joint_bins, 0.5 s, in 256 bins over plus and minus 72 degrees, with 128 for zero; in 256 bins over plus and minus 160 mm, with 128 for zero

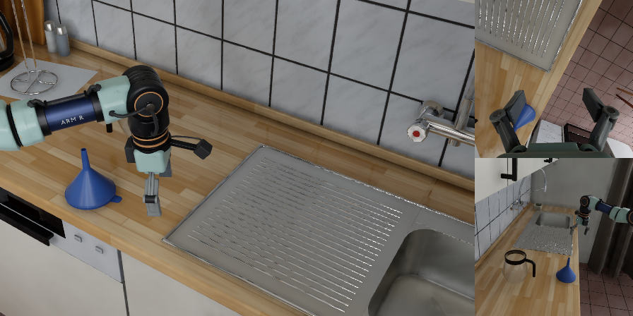R joints 37 19 77 1 -92 -154, 379 -283 154, 7 -3 -100, -89 -45 -6, 96. Torso joints 508. Base. Camera -257 -828 886, 68 40 -61, 53 -85 3

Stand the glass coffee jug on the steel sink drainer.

124 127 130 131 130 142 228 128 128 128 128
